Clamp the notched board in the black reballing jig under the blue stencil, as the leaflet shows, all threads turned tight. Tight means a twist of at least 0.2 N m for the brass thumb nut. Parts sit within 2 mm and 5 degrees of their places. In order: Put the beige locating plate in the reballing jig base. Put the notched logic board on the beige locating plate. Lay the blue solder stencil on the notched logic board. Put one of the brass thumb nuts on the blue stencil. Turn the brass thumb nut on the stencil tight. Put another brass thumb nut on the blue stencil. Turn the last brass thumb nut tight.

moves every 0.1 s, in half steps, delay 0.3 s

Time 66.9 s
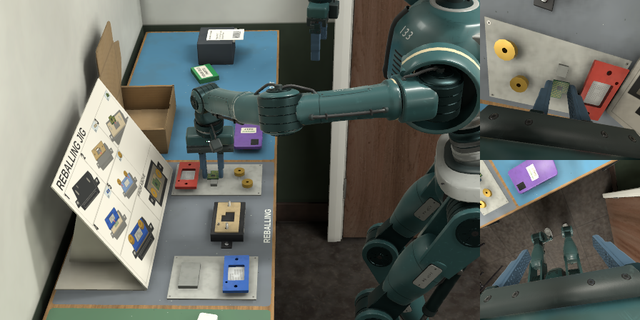C534 R541704675500600500522500598110e568661744 L473762625500600500400500500028e514683567

L505436482e504464469
L511444452500502500500e510462446
L515462428e516468429
L519484414499502497500e524484417
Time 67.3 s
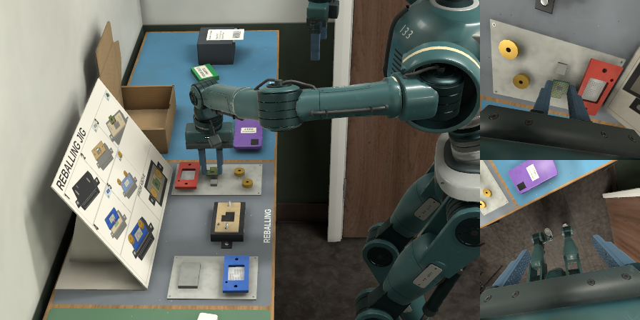C534 R541704675500600500522500598110e568660744 L473756624499600500400499500027e514677564

L521494408e528496415
L522500406500502500500e531500417
L521502408e538494422
L521502408498502499500
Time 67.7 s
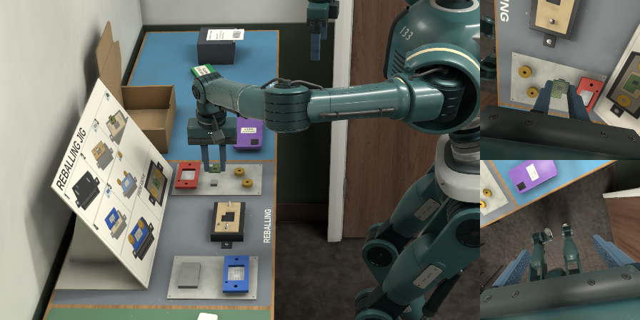C534 R541704675500600500522500598110e568661744 L477749608500600500400500502027e519673546

L519506414
L514514425500502500500
L511526447
L506532473
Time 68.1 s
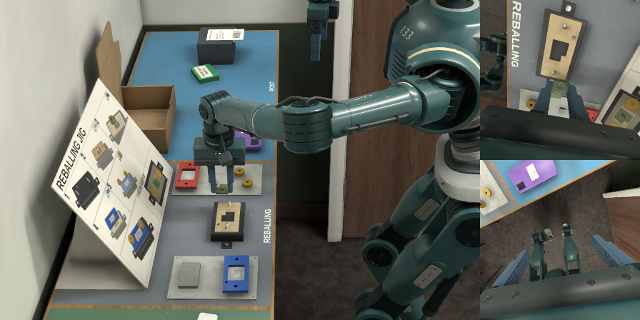C534 R541704675500600500522500598110e568661744 L481749587499600500400499503027e528673530

L502526489498500499500
L499512497
hold
hold
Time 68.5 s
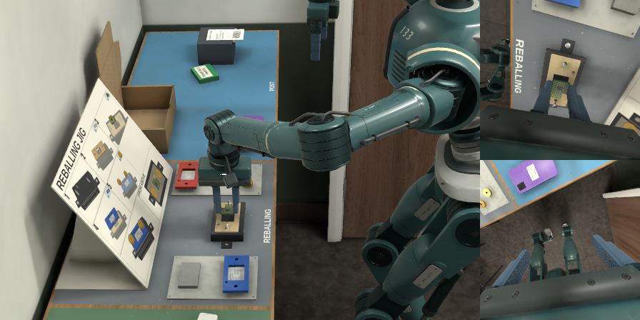C534 R541704675500600500522500598110e568661744 L484755578500600500400500504027e531675525

L500504500
L500508500
L500508500
L500508500
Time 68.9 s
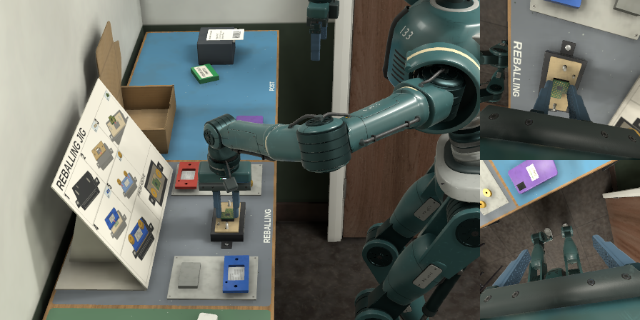C534 R541704675500600500522500598110e568661744 L483756578500600500400500504027e531676525

hold
hold
hold
L500500500503500499500
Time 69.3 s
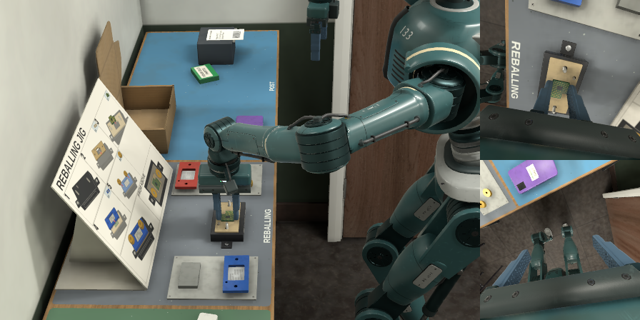C534 R541704675500600500522500598110e568661744 L483757577500600500400500504027e531676526

L499498502
L499500502
L500502500500500500510
L500502500500500500508
hold
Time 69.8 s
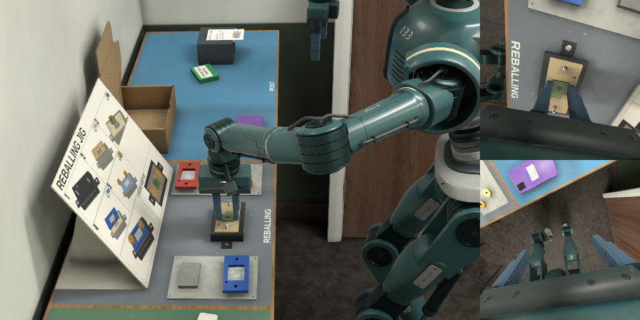C534 R541704675500600500522500598110e568661744 L483757578500600501400500504027e531676526

hold
L500500500
hold
hold
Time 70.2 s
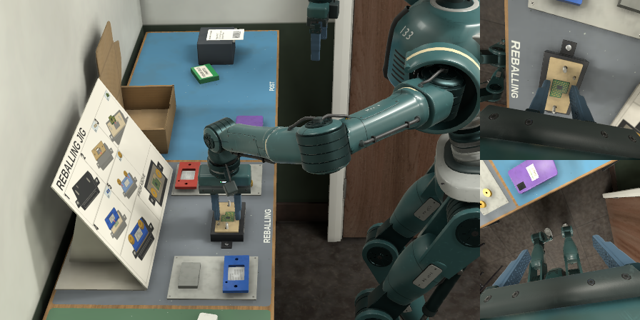C534 R541704675500600500522500598110e568661744 L483757578500600501400500504035e531676526

L501470491
L503444478499500502514
L507456450
L510482420498498499527
L511496404e550498454
L513500402500498500511
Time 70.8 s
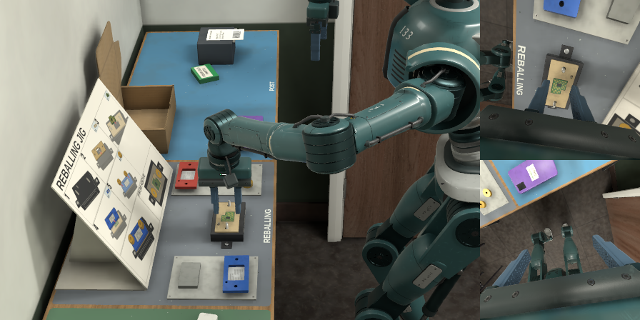C534 R541704675500600500522500598110e568661744 L484749572499600501400499504046e535674521

L511500404500498500500
L510502406
L509510415500498500500
L509522429
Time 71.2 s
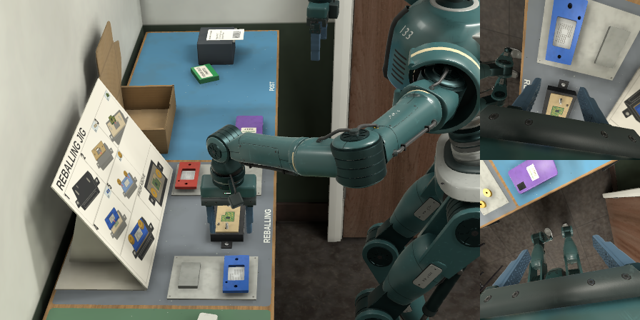C534 R541704675500600500522500598110e568661744 L487749551500600501400500502066e548675510

L506530456
L503530481
L500518493
L499506497
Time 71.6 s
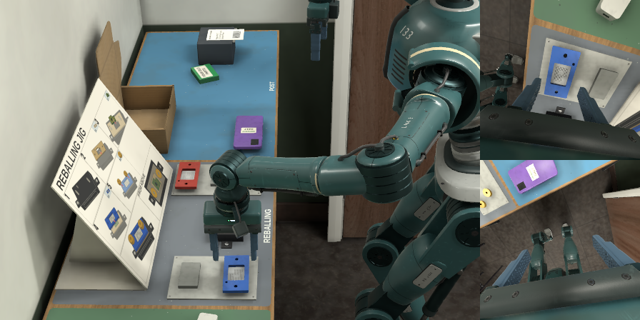C534 R541704675500600500522500598110e568661744 L489753536500600501400500501066e555678506

hold
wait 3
L501500503
hold
hold
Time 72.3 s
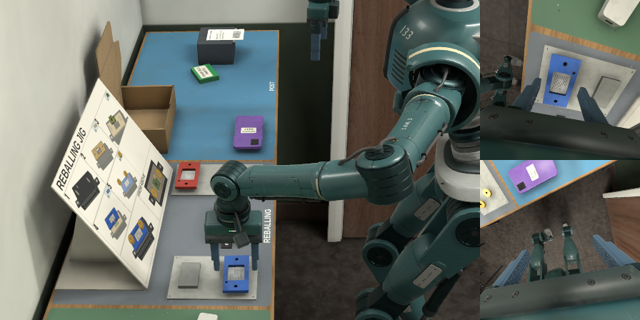C534 R541704675500600500522500598110e568661744 L489756535500600500400500501066e555678506

hold
L500512500500500500494
L499522502
L499524502
L500520500
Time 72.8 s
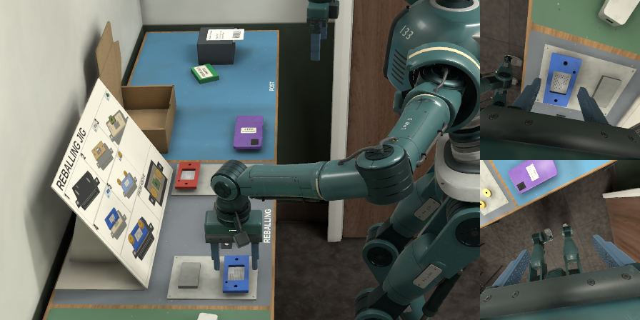C534 R541704675500600500522500598110e568661744 L489756535499600501400499501065e554679506

L500512500
hold
hold
hold
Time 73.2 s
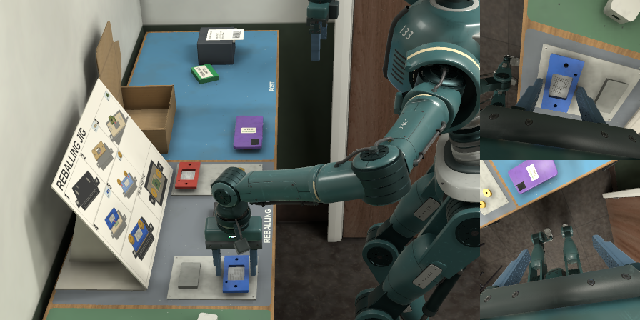C534 R541704675500600500522500598110e568661744 L489761535500600500400500501060e553679507

L501500498500500500480
hold
L500500500
hold
L498484503
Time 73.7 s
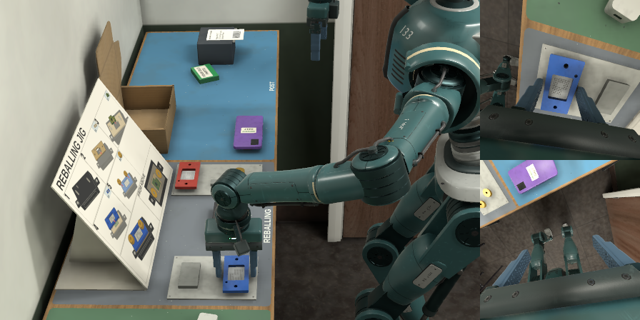C534 R541704675500600500522500598110e568661744 L489761535500600500400500501052e553679507

L498452506
L498438528
L495452562
L489472584498502499500e459480525
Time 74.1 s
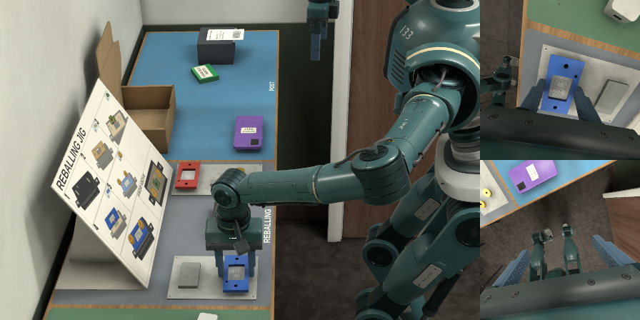C534 R541704675500600500522500598110e568661744 L489758536500600500400500501051e554679506

L488490593e448478535
L490498597500502500500
L490500597
L490500594
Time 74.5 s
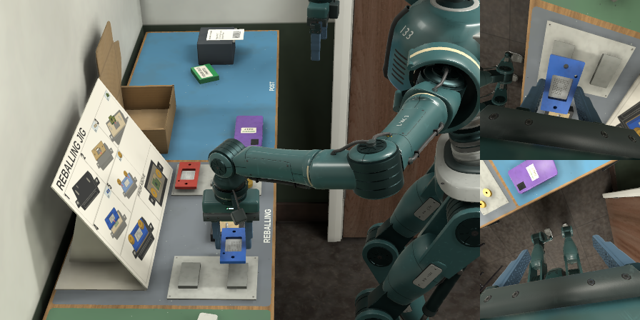C534 R541704675500600500522500598110e568661744 L487749550500600500400500502051e546675511

L491502585502502501500
L491508567
L495516543
L497516522
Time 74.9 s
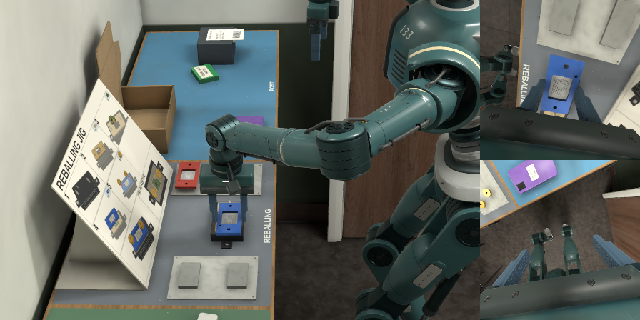C534 R541704675500600500522500598110e568661744 L485749571500600500400500503051e535674521

hold
hold
L500498500
hold
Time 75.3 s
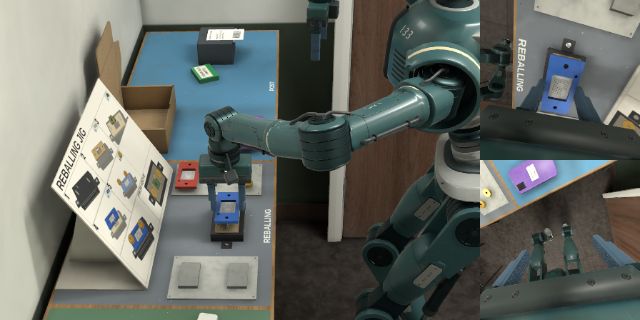C534 R541704675500600500522500598110e568661744 L484752579499600500400499504051e531675525

hold
L500506500
L502514501
L502518501
L500518500
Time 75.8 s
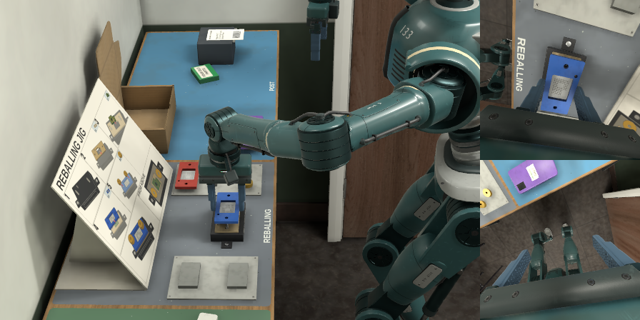C534 R541704675500600500522500598110e568661744 L484752579499600500400499504051e531675525

L500516500
L500514500
L500508500
hold
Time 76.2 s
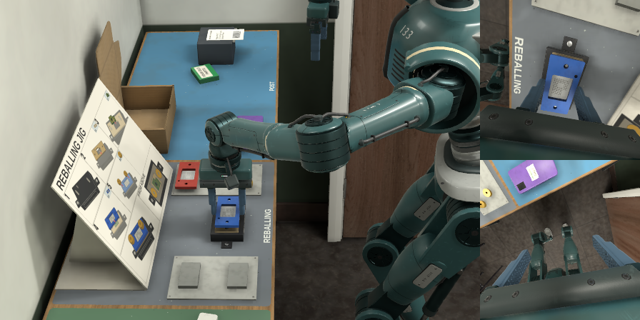C534 R541704675500600500522500598110e568661744 L484756579499600500400499504051e530676526

hold
L500500500498500499510
L500500500498500499508e497492505
hold
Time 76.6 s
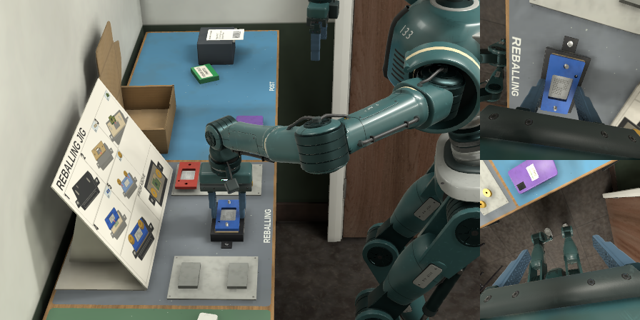C534 R541704675500600500522500598110e568661744 L484757579499600500400499504051e530677526

L500500500
hold
hold
hold
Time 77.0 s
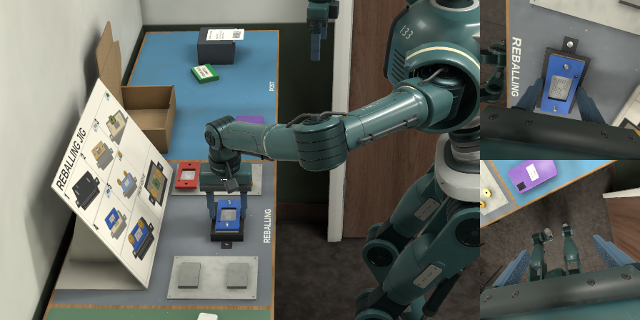C534 R541704675500600500522500598110e568661744 L484757579500600500400500504059e530676527

hold
L501500498
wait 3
L501468510500496500500
L504442527500490500491
L507456558500480500500
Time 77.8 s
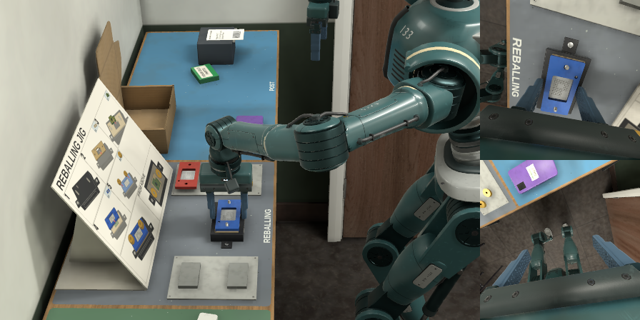C534 R541704675500600500522500598110e568661744 L484757579500600500400500504059e530676527

L511484587501470498484
L510498600500466500500
L511500602500466500500e460490574
L514500601500466500500
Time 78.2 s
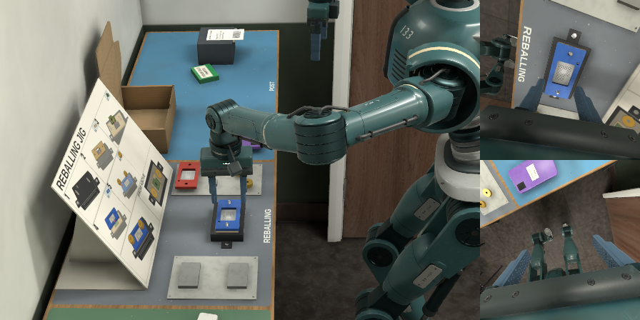C534 R541704675500600500522500598110e568661744 L485749588500600500400500492046e526673532

L512500600500466500500
L511510592500468500500
L508522578500472500500
L504528551502480501500
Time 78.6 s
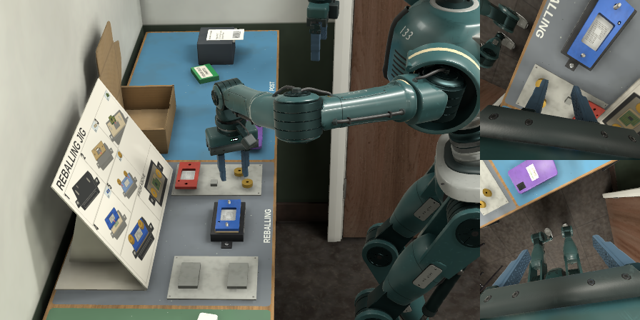C534 R541704675500600500522500598110e568661744 L488749611500600500406500467042e518671549

L503530524502486501500
L501522506
hold
L500500500
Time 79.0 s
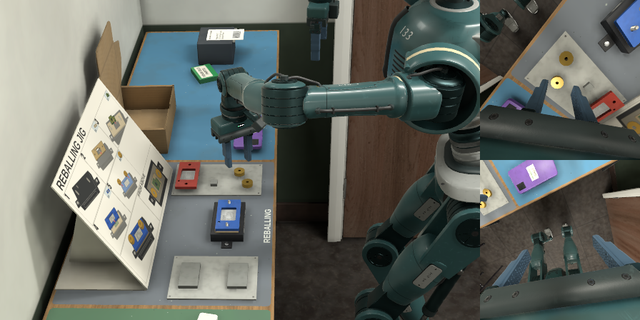C534 R541704675500600500522500598110e568661744 L489754625500600500414500450042e515675560

hold
hold
hold
L499510502500500500492
L501520503
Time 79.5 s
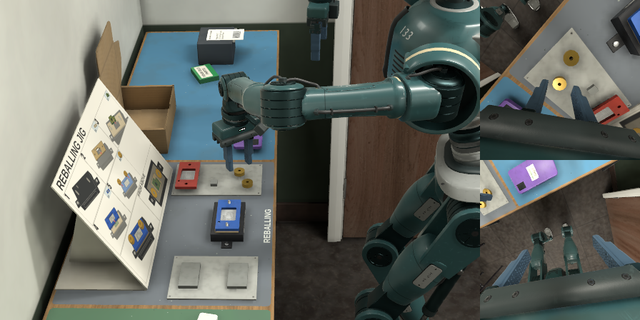C534 R541704675500600500522500598110e568661744 L489756625500600500414500448042e515675560

L501522503
L499518502
L500512500
hold
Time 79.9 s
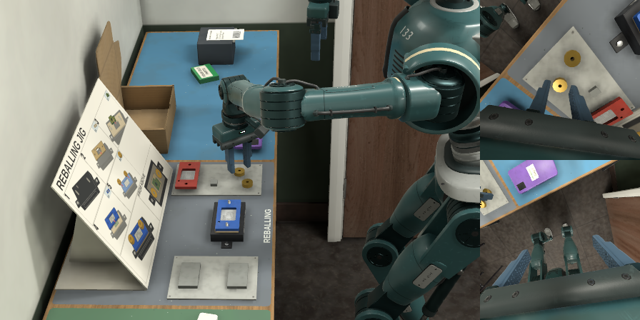C534 R541704675500600500522500598110e568661744 L489759626500600500414500448034e515677561

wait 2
L498498499500500500480
hold
L500500500
hold
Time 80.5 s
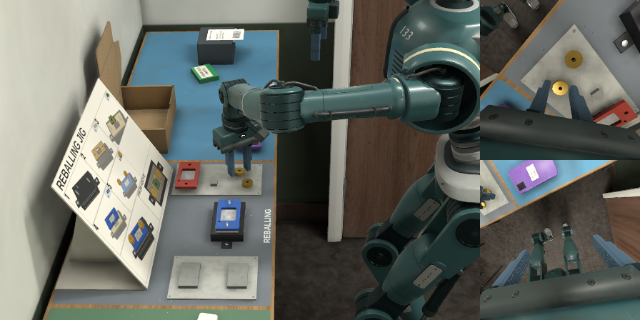C534 R541704675500600500522500598110e568661744 L489760626500600500414500448034e514678561

hold
hold
L501480498500498500500
L501446498500492500500
L498426484500484500500
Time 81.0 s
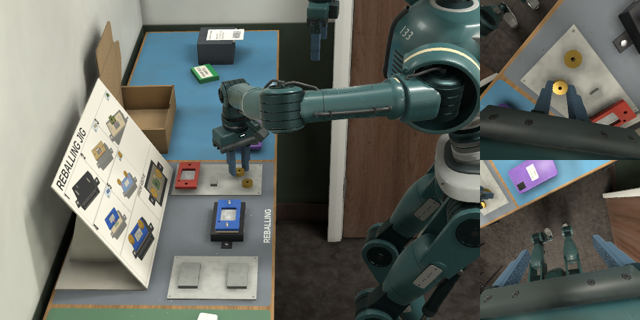C534 R541704675500600500522500598110e568661744 L489760626500600500414500448025e514678561

L497428455500472500500
L495448425500466500500e522464435
L493476406501464498500
L493496396499464497500
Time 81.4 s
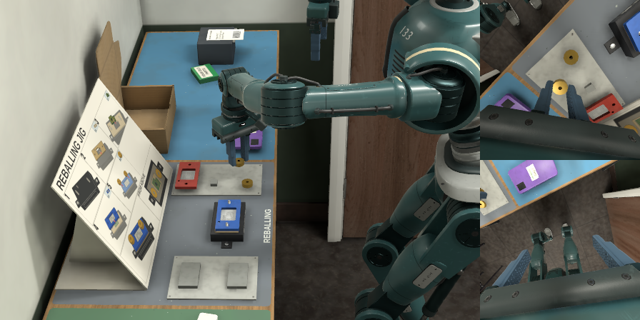C534 R541704675500600500522500598110e568661744 L489748623499600500420500441025e516671554

L492502393498464499500
L491500395497464501500
L494500395500464500500
L493500399500466500500
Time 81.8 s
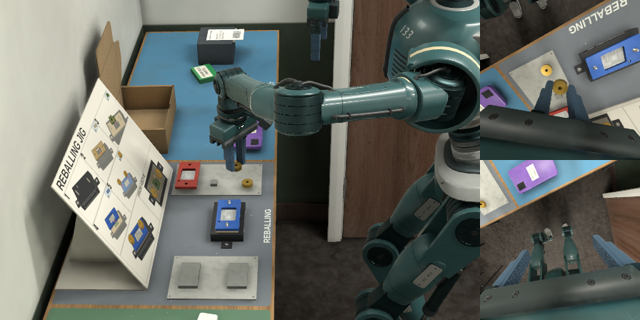C534 R541704675500600500522500598110e568661744 L488744602500600501439501421025e524669537

L493500403500468500500
L493502421498474499500e537502460
L497506443498484499500e523500477
L498506467
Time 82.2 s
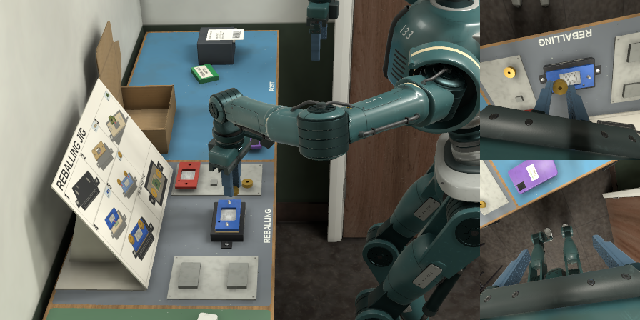C534 R541704675500600500522500598110e568661744 L486744579500600501462501407025e534671522

L497502486499498502500
L499500497
L502500501500500500500
hold
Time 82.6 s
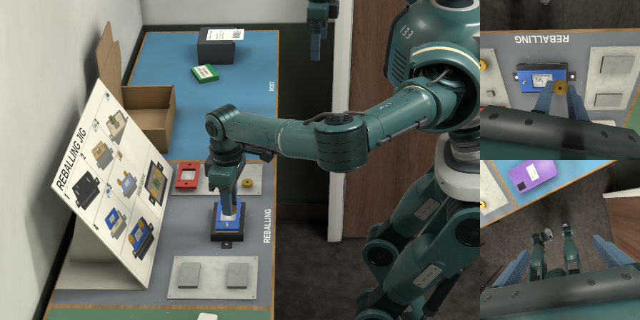C534 R541704675500600500522500598110e568661744 L485745568500600500472500404025e538671518

hold
L493508503
L489520505
L489524505
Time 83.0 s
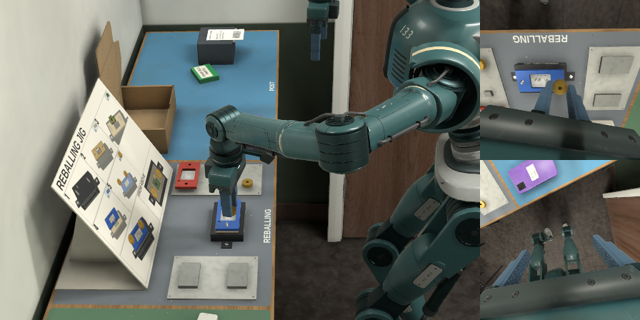C534 R541704675500600500522500598110e568661744 L486745568500600500473500404025e538671518

L492524502
L496524502
L499522502
L500512500
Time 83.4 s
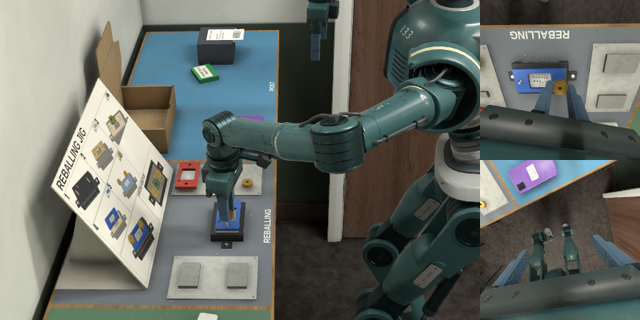C534 R541704675500600500522500598110e568661744 L483750569500600500472500404025e536673520

hold
hold
L500504500500542500500
L500504500500584500500
L500504500500598500500e499498502
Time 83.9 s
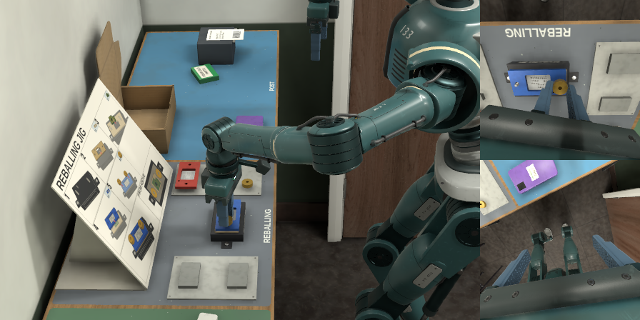C534 R541704675500600500522500598110e568661744 L483752569500600500472500404025e535673521

L500502500500600500500
L500502500500602500500
L500502500500602500500
L500502500500600500500
